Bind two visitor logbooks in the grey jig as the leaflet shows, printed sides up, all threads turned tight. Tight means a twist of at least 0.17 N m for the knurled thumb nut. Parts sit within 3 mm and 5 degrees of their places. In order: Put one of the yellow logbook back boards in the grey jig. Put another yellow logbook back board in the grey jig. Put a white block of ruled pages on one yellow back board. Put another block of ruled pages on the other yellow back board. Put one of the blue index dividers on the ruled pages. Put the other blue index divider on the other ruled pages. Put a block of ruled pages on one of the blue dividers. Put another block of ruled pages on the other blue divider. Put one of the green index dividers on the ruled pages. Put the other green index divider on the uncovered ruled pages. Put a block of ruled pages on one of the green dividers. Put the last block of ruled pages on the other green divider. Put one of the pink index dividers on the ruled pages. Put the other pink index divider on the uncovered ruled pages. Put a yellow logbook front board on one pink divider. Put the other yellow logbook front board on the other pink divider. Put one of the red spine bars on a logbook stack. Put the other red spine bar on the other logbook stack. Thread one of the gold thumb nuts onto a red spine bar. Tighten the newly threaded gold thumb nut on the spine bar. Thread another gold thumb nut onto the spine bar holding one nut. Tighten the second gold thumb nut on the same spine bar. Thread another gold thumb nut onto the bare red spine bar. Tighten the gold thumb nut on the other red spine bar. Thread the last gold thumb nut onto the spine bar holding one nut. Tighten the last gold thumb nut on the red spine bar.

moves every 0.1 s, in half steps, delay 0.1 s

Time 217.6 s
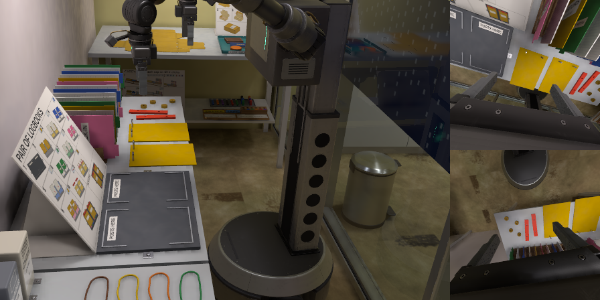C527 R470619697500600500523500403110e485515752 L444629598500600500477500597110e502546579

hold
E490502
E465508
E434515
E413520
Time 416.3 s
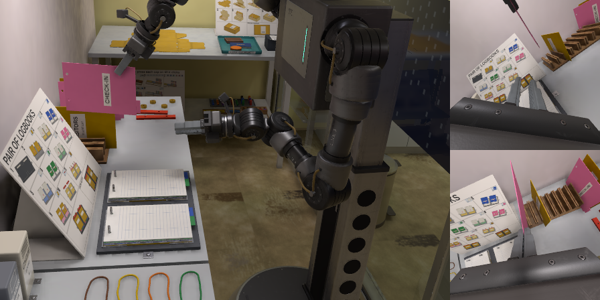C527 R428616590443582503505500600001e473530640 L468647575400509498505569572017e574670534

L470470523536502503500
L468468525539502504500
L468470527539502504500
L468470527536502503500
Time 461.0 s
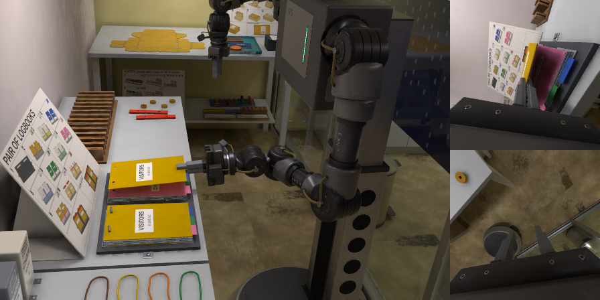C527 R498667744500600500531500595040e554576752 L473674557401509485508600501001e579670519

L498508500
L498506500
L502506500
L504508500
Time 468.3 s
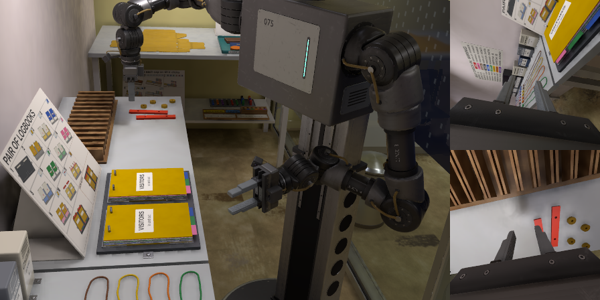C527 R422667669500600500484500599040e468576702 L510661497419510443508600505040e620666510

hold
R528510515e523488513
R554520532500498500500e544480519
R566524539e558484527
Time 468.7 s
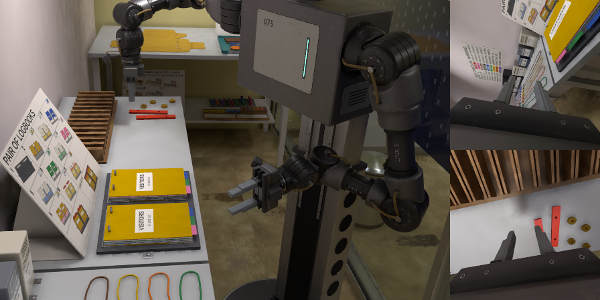C527 R426668671500600500484499599040e473574704 L510661497419510443508600505040e620666510

R568524540
R565524538498498499500
R559524536
R537514521500498500500
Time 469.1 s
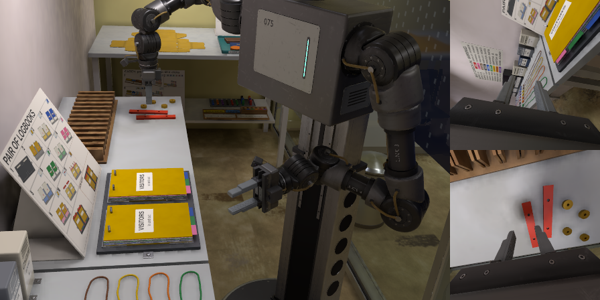C527 R440673680500600500483500599040e484572708 L510661497419510443508600505040e620666510

R514504508
hold
hold
hold
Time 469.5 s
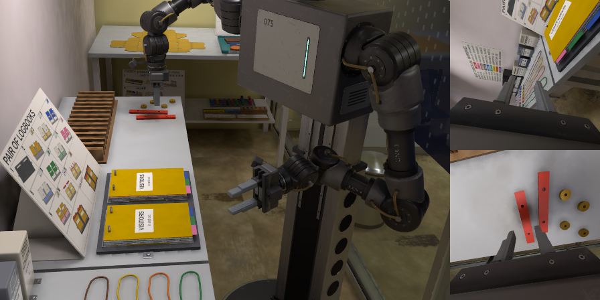C527 R443675682500600500482500598040e486571709 L510661497419510443508600505040e620666510

hold
hold
R501500498
R500506500
R497530503
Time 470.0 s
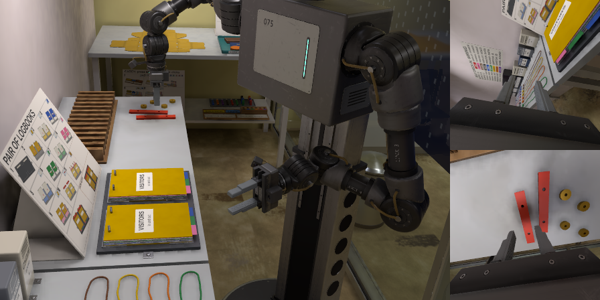C527 R443675682500600500482500598040e486572709 L510661497419510443508600505040e620666510

R496552505500502500500e482524497
R496554505
R497542503
R500534500
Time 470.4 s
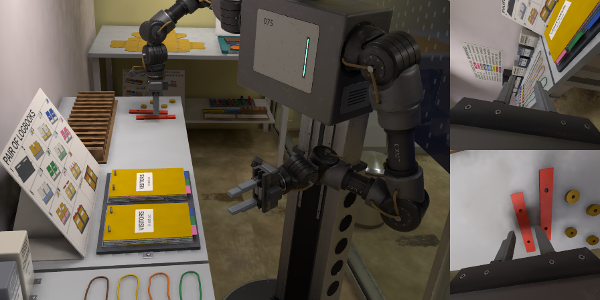C527 R442686683500600500483500599040e481576707 L510661497419510443508600505040e620666510

R501528498
R501516498
R500506500
hold
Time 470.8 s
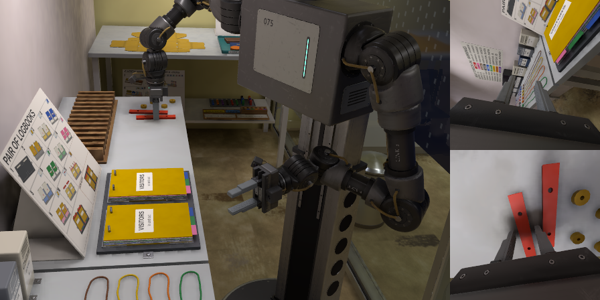C527 R442690682500600500483500599040e479577707 L510661497419510443508600505040e620666510

hold
R500498500500500500472
hold
R500500500
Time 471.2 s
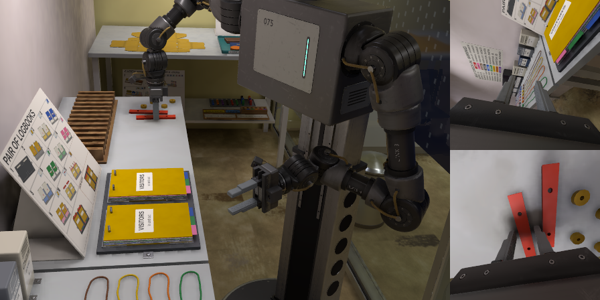C527 R442689683500600500483500599024e479577707 L510661497419510443508600505040e620666510

hold
hold
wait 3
R501484498
R501462498
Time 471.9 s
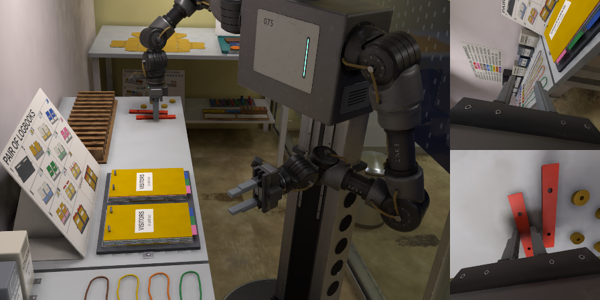C527 R442687682500600500483500599023e480576707 L510661497419510443508600505040e620666510

R500432494e534482511 Le500502500
R501416486500498500500e533480509
R502428462500490500500
R502456434500482500500
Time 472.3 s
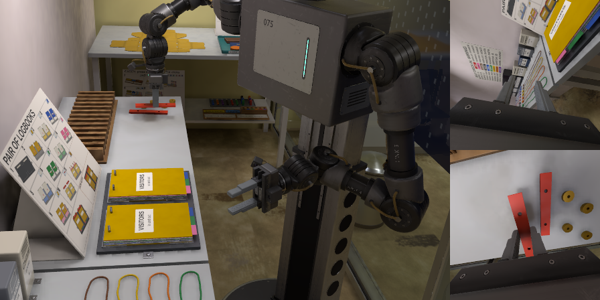C527 R443673679499600500480500598023e485572709 L511661497419510443508600505040e620667510

R497480409501476498500
R497494392499474497500
R500500386498472499500
R501500387500472500500
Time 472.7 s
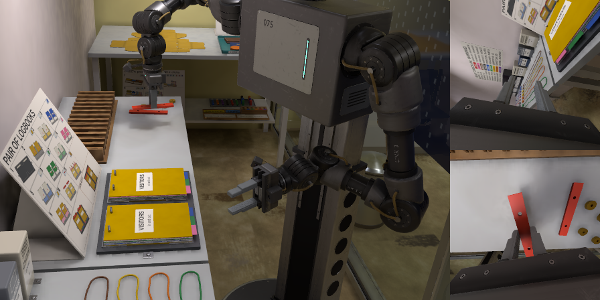C527 R442671657500600500462500593023e471573703 L510661497419510443508600505040e620667510

R503500389500472500500
R501500387500472500500
R501500387498472499500
R499500386498472499500e399522407
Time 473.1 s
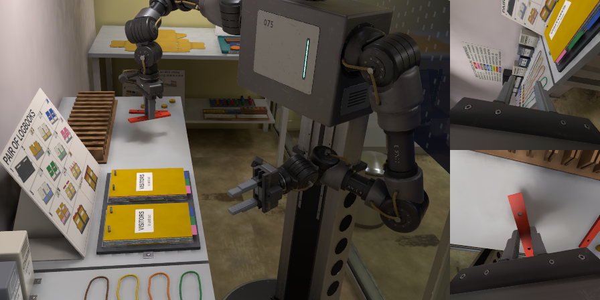C527 R443671634500600500444500583023e450578689 L510661497419510443508600505040e620667510

R501500387500472500500e400518392
R499500386500472500500
R501500387500472500500e418508375
R501500387500472500500e426494370
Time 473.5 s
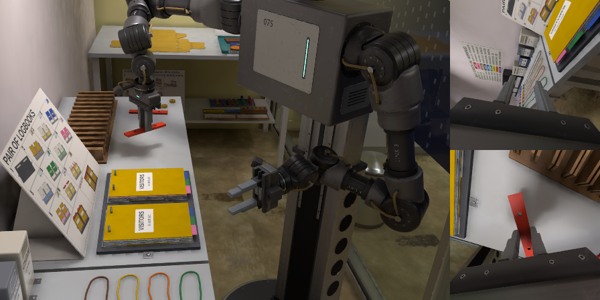C527 R443671606500600500426500567023e430582664 L510661497419510443508600505040e620666510

R501498389500472500500e439486365
R501500389500472500500e450476364
R501500387498472499500e465474364
R501498389500472500500
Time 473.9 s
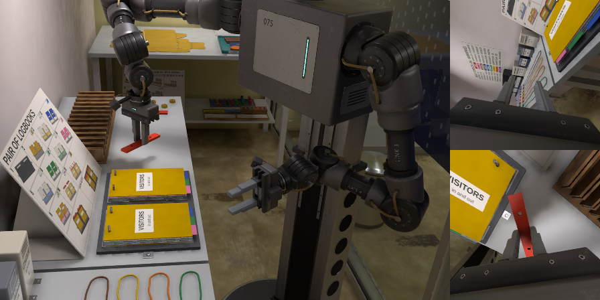C527 R443671586500600500415500553023e419577635 L510661497419510443508600505040e620666510

R501498389500472500500
R501500389498472499500
R501500389497472501500
R501498387499472502500
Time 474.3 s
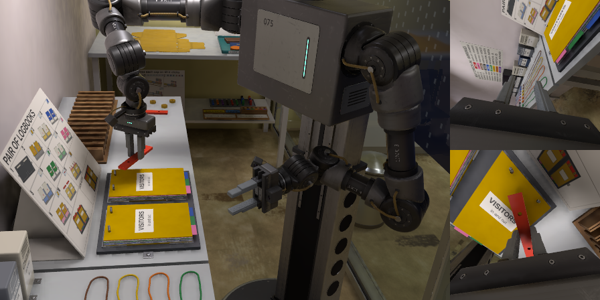C527 R443671559500600500405500532023e418577610 L510661497419510443508600505040e620666510

R501498387500472500500
R501500387500472500500
R502500391497472501500e525494404
R502500391497472501500
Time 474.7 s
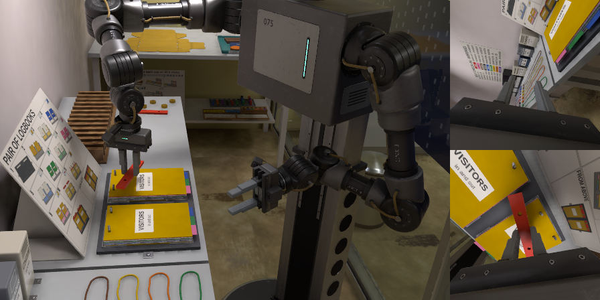C527 R444671538500600500401500514023e422577588 L510661497419510443508600505040e620666510

R501498389498472499500
R500498386500472500500
R500500390499472502500
R501504399499474502500
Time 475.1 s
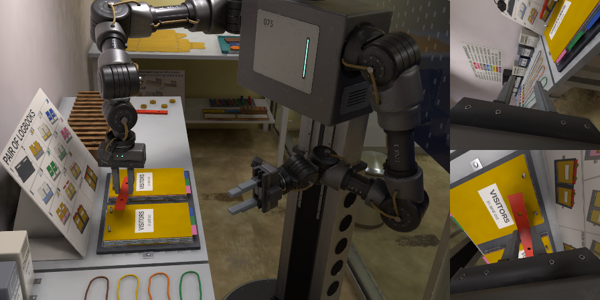C527 R444671511501600500400501490023e432577568 L510661497419510443508600506040e620667510

R500514434497484501500
R499524470497494501500
R498518493
hold
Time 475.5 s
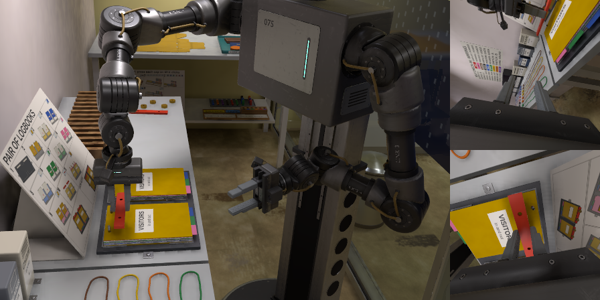C527 R444675504500600499401500485023e437579559 L510661497419510443508600505040e620667510

R499500502
hold
hold
hold
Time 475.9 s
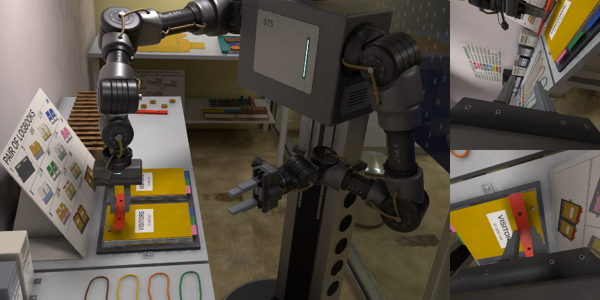C527 R444675505500600499401500486023e437579560 L510661497419510443508600505040e620667510

hold
hold
hold
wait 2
R498500499
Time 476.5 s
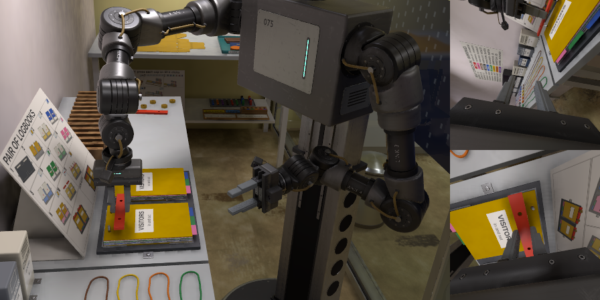C527 R444675505500600499401500486023e437579560 L510661497419510443508600505040e620667510

hold
hold
R500498500
hold
hold
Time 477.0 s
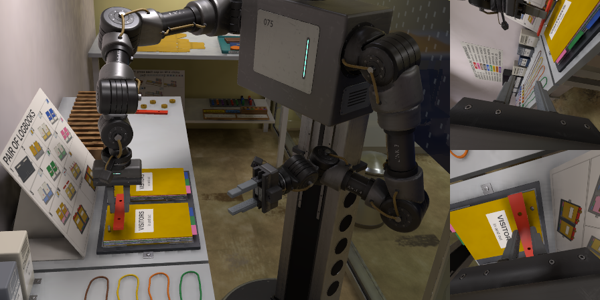C527 R444675504500600499401500486023e437579560 L510661497419510443508600505040e620667510

R498500499
R492502499
R489502500
R489502500502500501500
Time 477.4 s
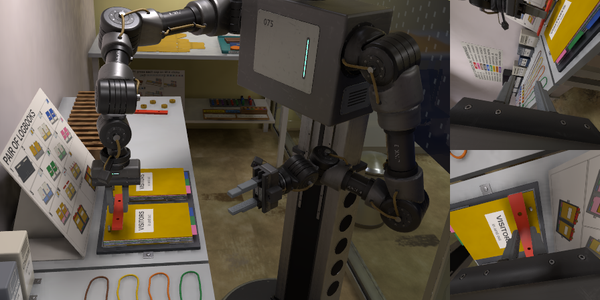C527 R442675504500600499401500486023e437579560 L510661497419510443508600505040e620667510

R487502499
R490502498
R490502498
R489502500
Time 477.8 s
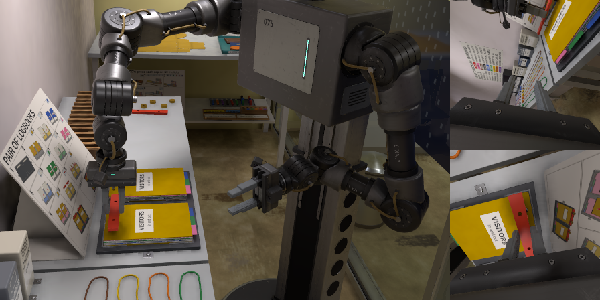C527 R440676504500600500401500486023e438580559 L510661497419510443508600505040e620667510

R489504500
R489506500
R492508499
R494508500
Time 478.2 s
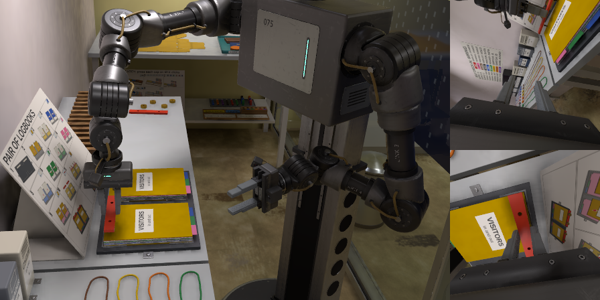C527 R438677504500600500401500486023e438581559 L510661497419510443508600505040e620667510

R496508499
R498510499
R502510501
R502510501
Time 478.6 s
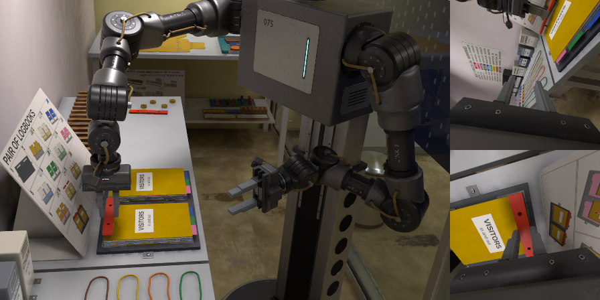C527 R437679504500600500401500486023e438582558 L510661497419510443508600505040e620667510

R500510500
R500508500
R500506500
hold
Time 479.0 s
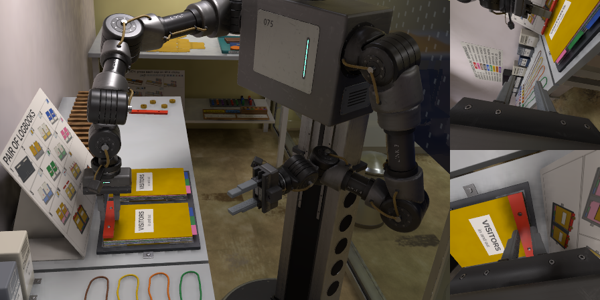C527 R437681504500600500401500486023e439583558 L510661497419510443508600505040e620667510

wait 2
R499500502
hold
R502500501
R503502499
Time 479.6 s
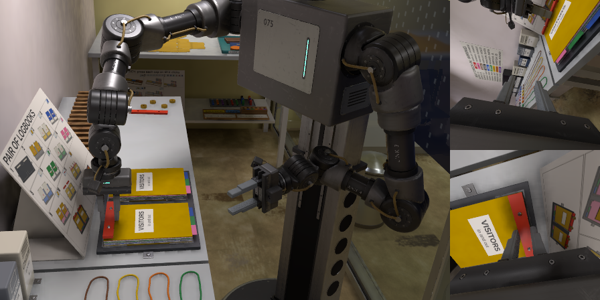C527 R437681504500600500401500486023e439583558 L510661497419510443508600505040e620667510

R501504498
R500506500
hold
hold
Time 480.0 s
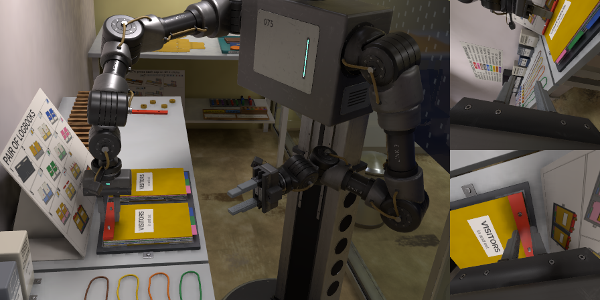C527 R437682504500600500401500486023e439584558 L510661497419510443508600505040e620667510

hold
R500500500500500500517
hold
hold
hold
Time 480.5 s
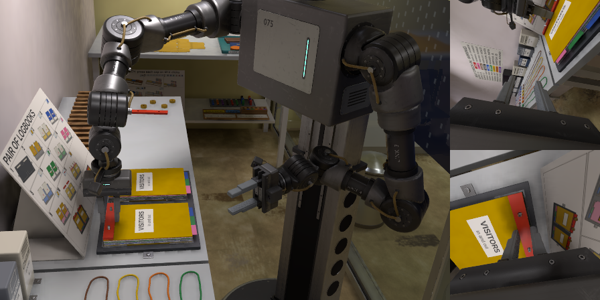C527 R437682504500600500401500486030e439584558 L510661497419510443508600505040e620667510

hold
hold
R500486500
R499452502
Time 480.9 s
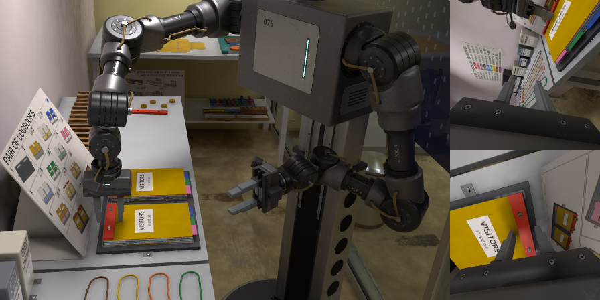C527 R437682504500600500401500486040e439583558 L510661497419510443508600505040e620667510

R500430511500502500500
R500438534500508500500
R499460558500514500500
R497484585501520498500
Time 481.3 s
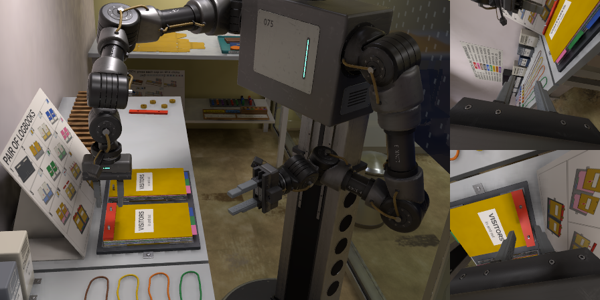C527 R437670508499600500401499489040e433575566 L511661497419510443508600505040e620667510

R497500602501526498500
R498504609501528498500e455498594 Le501500498
R499504607500526500500
R499504607500526500500
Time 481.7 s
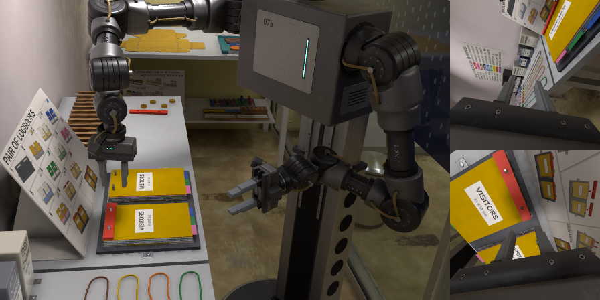C527 R437669532500600499401500510040e423575586 L510661497419510443508600505040e620666510

R501504608503528499500
R499504607503528499500
R499504607501526498500
R499504607500526500500
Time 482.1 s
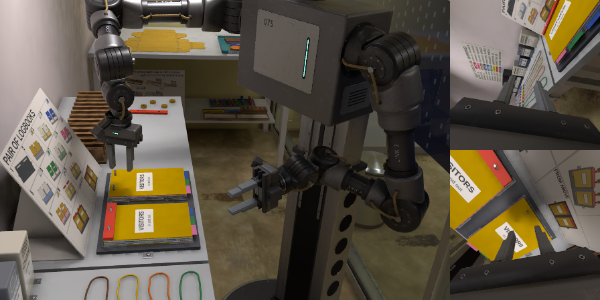C527 R436670552500600500404500528040e418576607 L510661497419510443508600505040e620667510

R498504609500528500500
R499504607503528499500e502500606
R497502606503526499500e508496606
R498502604500526500500e516496607
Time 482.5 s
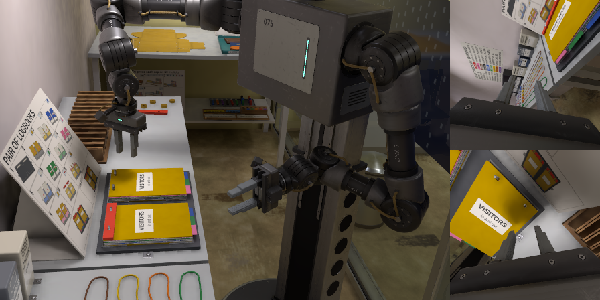C527 R436671576500600500412500547040e418576630 L510661497419510443508600505040e620666510

R500504605500526500500
R499504607500526500500
R498504609502528501500
R498504609502528501500
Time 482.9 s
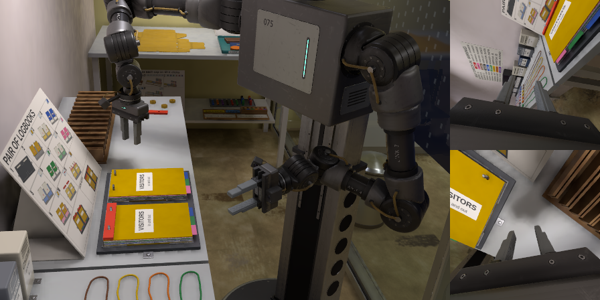C527 R435671598500600500422500563040e425577655 L510661497419510443508600505040e620667510

R499504607501526498500
R501504608501526498500
R499504607500528500500
R499504607502528501500
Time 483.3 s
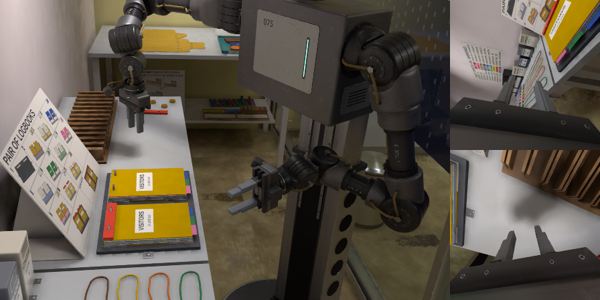C527 R435672621500600500437500577040e440578679 L510661497419510443508600505040e620666510

R499502607502526501500
R498502604500526500500
R497504606500528500500
R499504607502528501500
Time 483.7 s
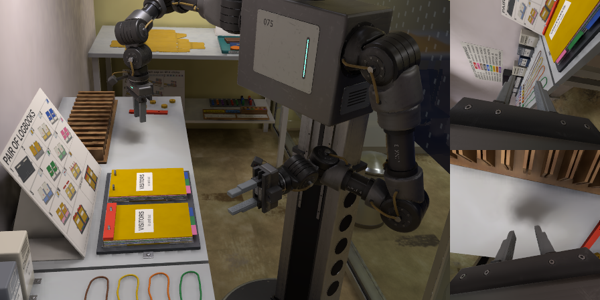C527 R435673644500600500454500589040e459579696 L510661497419510443508600505040e620667510

R500504605502526501500
R498502604502526501500
R497502606500526500500
R499504607500526500500e563498527
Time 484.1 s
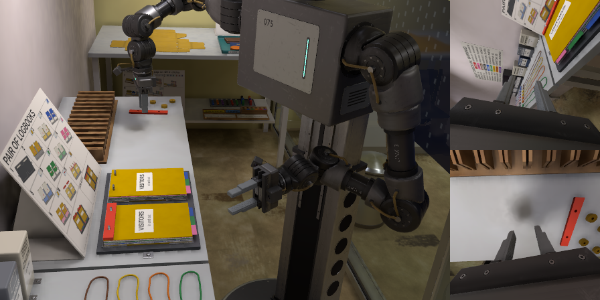C527 R434674667500600500472500596040e475577705 L510661497419510443508600505040e620667510

R499504607502528501500e558502521
R497502606501528503500
R499502590502522501500
R502502550500512500500
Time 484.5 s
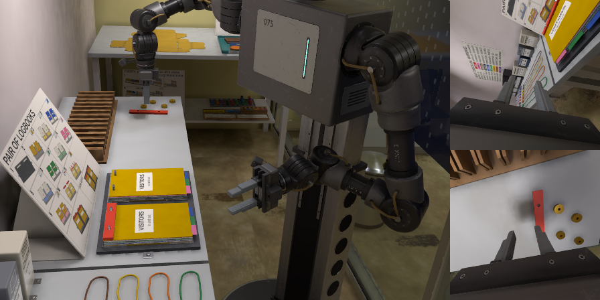C527 R434675692500600500493500600040e485577708 L510661497419510443508600505040e620666510

R499500513
hold
R499500497502500501500
hold
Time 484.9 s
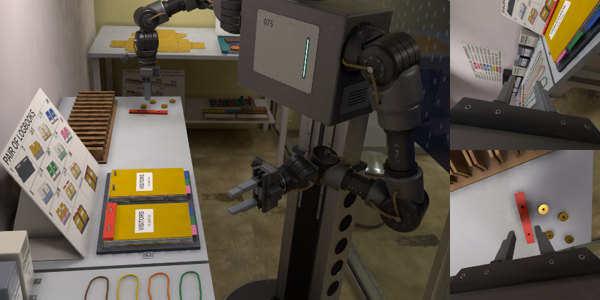C527 R434675693500600500495500600040e485577709 L510661497419510443508600505040e620666510

hold
hold
hold
R499528502
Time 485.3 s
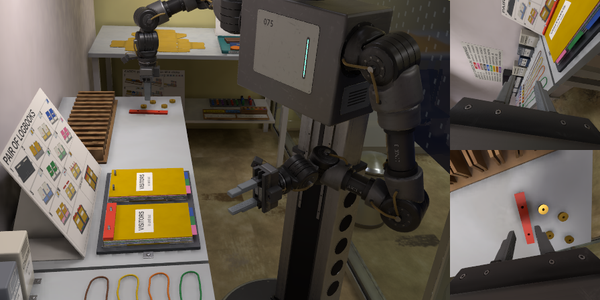C527 R434675693500600500495500600040e485577709 L510661497419510443508600505040e620666510

R500554504e485518494
R500558506500502500500e485522494
R497544503
R500534500
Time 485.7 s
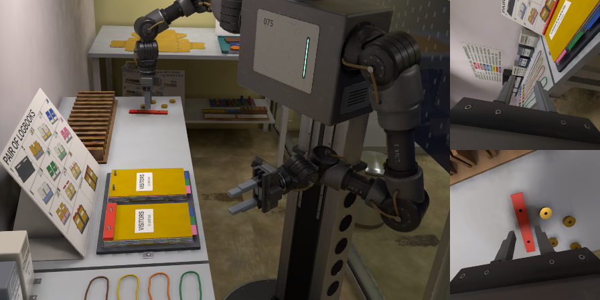C527 R434686694500600500496500600040e482581707 L510661497419510443508600505040e620666510

R501528498
R501516498
R502506501
hold
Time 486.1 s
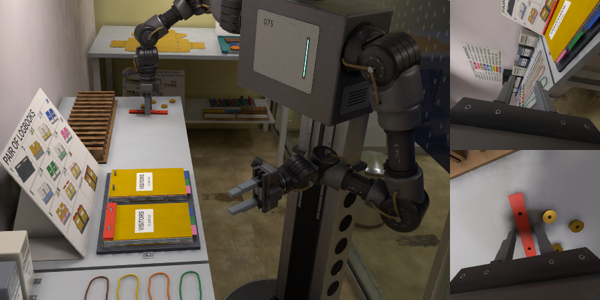C527 R434690694500600500496500600040e480581707 L510661497419510443508600505040e620666510

hold
R500498500500500500472
hold
hold
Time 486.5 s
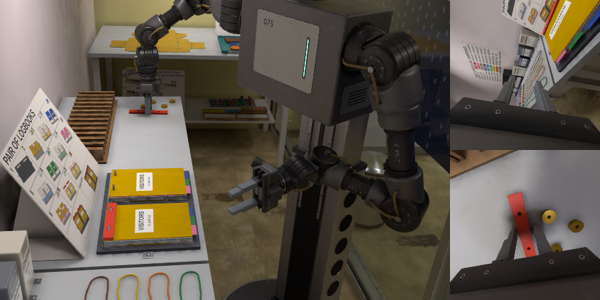C527 R434689694500600500496500600024e480581707 L510661497419510443508600505040e620666510

hold
hold
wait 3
R500484500
R501462498
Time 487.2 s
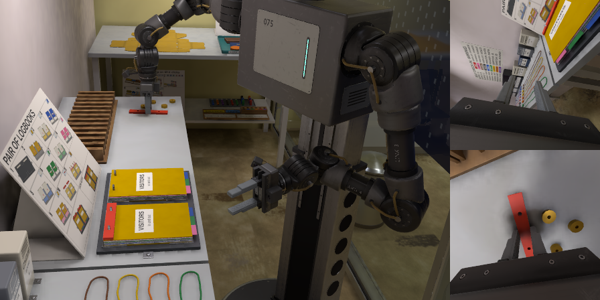C527 R434688694500600500496500600023e480581707 L510661497419510443508600505040e620666510

R502434494e524482509
R501414486500498500500e526480510
R503426460501488498500e509480504
R501456432501476498500e483478495
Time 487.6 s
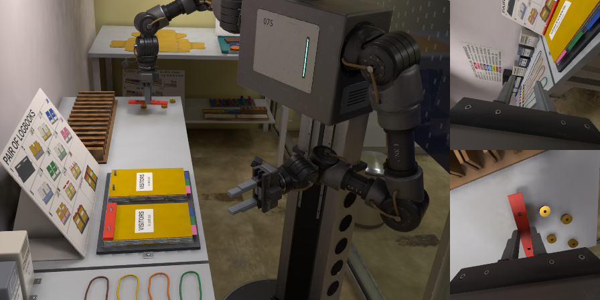C527 R434675692499600500494500600023e485577708 L510661497419510443508600505040e620666510

R500482408501466498500e460482487
R499494392498462499500e448488480
R501500387498462499500e439502476
R503500387498462499500e433510469
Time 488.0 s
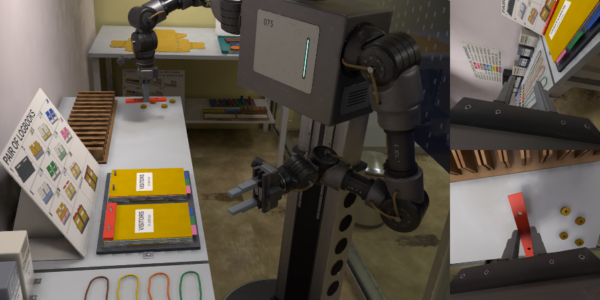C527 R434671672500600501470499595023e475575705 L510661497419510443508600505040e620667510

R504500386498462499500
R503500387500462500500
R501500389500464500500
R501500387498462499500
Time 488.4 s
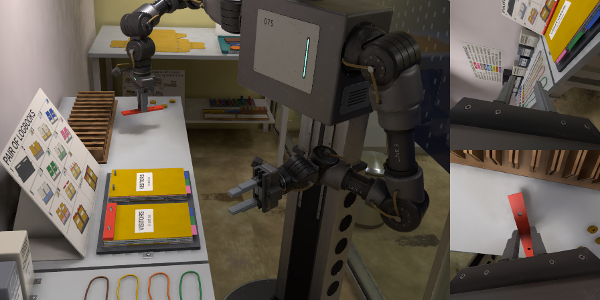C527 R435671648500600500444499583023e457577695 L510661497419510443508600505040e620666510

R504500386499462497500
R503500387500462500500
R501498389500462500500e413510404
R501498387500462500500e418504397
